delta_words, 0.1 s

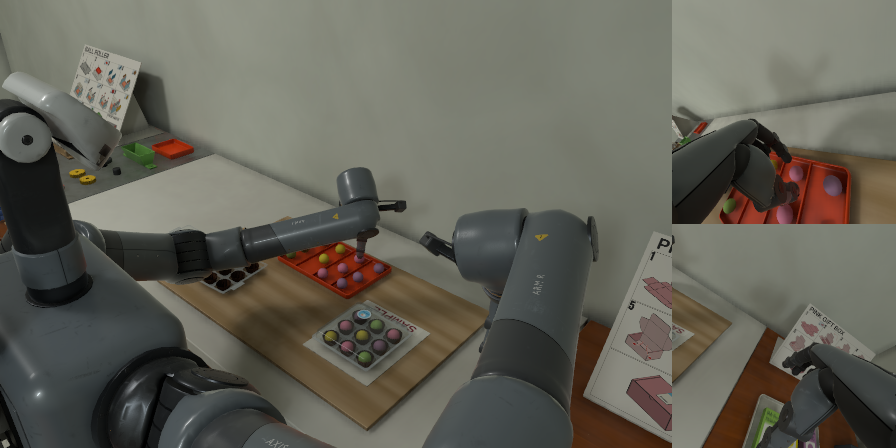R 230 508 583, -1 100 -1, 81 1 59, 96, tips 17 -13 122, 29 106 123, 6 107 125, -18 107 121. L 47 686 1117, -1 100 0, 4 0 -100, 15, tips 17 -25 124, 25 -68 125, 6 -44 75, -13 -40 66. Camera 750, 0 49 87, 100 1 0

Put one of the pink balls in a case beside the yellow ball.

R left 1 L left 8 near 5 cw 7t500500500i501500501m500500499r500500499
